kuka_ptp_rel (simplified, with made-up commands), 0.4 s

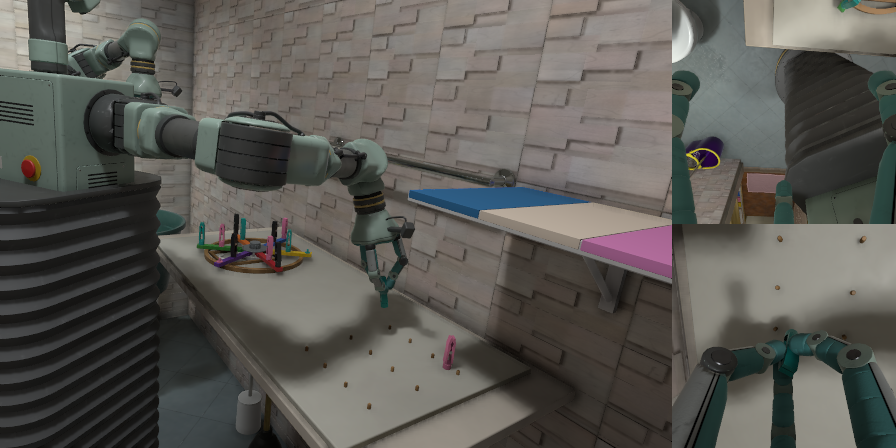R joints 88 120 -94 112 -137 95 27, 172 -689 957, 6 -30 -95, -47 84 -29, 6, tips 0 -6 144, 13 6 145, -11 5 146. L joints 107 20 -68 120 -110 132 -32, 326 54 1166, 0 0 -100, 0 -100 0, 142, tips 0 82 147, 71 -41 147, -71 -41 147. Torso joints 383. Base. Camera -642 -867 1279, 91 33 -25, 36 -93 10

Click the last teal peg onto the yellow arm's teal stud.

R: PTP_REL {A1 -0.27, A2 -3.36, A3 3.70, A4 12.73, A5 1.30, A6 9.22, A7 9.70}
R: GRIP(4.9)
L: PTP_REL {A1 0.06, A2 -0.05, A3 0.03, A4 -0.06, A5 0.02, A6 0.05, A7 -0.01}
